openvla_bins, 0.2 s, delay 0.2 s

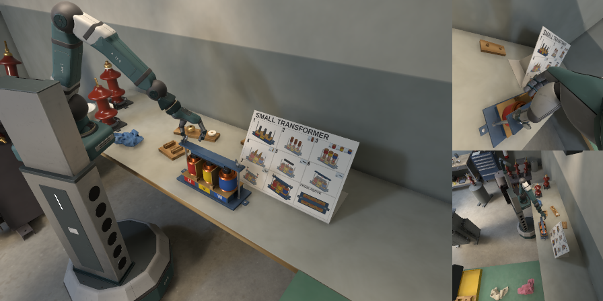R -133 -56 1192, 3 82 57, 99 3 -10, 49, tips 16 11 125, 21 76 125, 4 75 125. Base. Camera 814, -4 -82 -57

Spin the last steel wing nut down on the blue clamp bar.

124 134 120 128 132 133 102 127 131 127 128 128 128 128 128 128 128 128 128
